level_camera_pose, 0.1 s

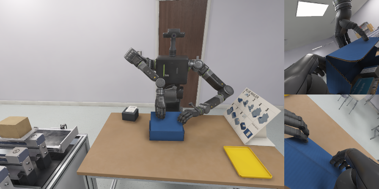R 133 561 1005, 0 98 19, -4 19 -98, 67, tips 15 6 124, 21 88 126, 4 88 125, -12 88 122, -28 90 109. L 263 607 965, -67 66 -35, 51 75 43, 57, tips 15 -11 125, 21 -83 125, 4 -83 125, -13 -84 122, -27 -86 109. Base. Camera 727, -1 37 93, 100 3 0
R533640501500598519496519402067t500500500i500500500m500500500r500500500l500500500 L566652491433566465551575543057t500500500i500500500m500500500r500500500l500500500 B500500500

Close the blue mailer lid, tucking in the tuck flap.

R534643500500599514495514401066t500501500m500499500 L572648491433566465551575543059t500503500i500502500
